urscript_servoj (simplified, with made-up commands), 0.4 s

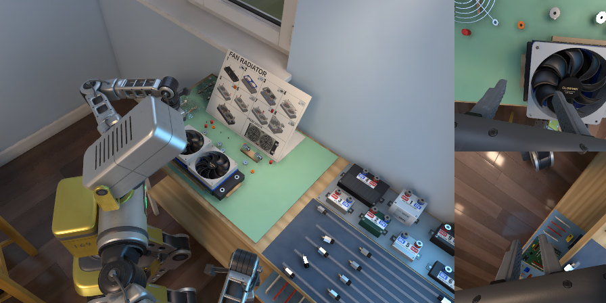R joints 101 67 -95 128 96 -91 67, 339 -247 912, 0 0 -100, 10 99 0, 27. L joints 106 116 -96 137 -88 101 48, 214 415 904, 0 0 -100, 45 -89 0, 71. Torso joints 335. Base. Camera 242 -535 1938, 12 60 -79, 98 -18 0
right: servoj([1.7591, 1.1739, -1.6587, 2.2378, 1.6799, -1.5934, 1.1637])
right: rq_move(193)
left: servoj([1.8544, 2.0190, -1.6691, 2.3835, -1.5396, 1.7689, 0.8447])
left: rq_move(91)
set_torso([0.335])
set_base([0.000, 0.000, 0.0000])

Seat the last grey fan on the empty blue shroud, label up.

right: servoj([1.7616, 1.1738, -1.6568, 2.2371, 1.6833, -1.5961, 1.1633])
left: servoj([1.8345, 2.0092, -1.6460, 2.3854, -1.5265, 1.7650, 0.1063])
left: rq_move(37)
set_torso([0.334])
set_base([0.000, 0.000, -0.0005])
